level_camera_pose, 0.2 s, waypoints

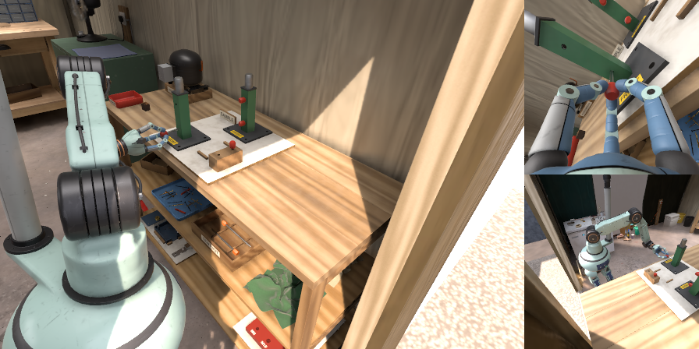R -348 570 1059, 72 0 70, 0 100 0, 14, tips 0 -14 145, 13 8 146, -14 9 146. Base. Camera 630, 3 57 82, 100 -5 0
R413642515572500570500600500014t500500500i500500500m500500500 B500500500

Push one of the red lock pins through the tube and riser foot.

R416642518572500570500600500019t500525484i469481474m531483476
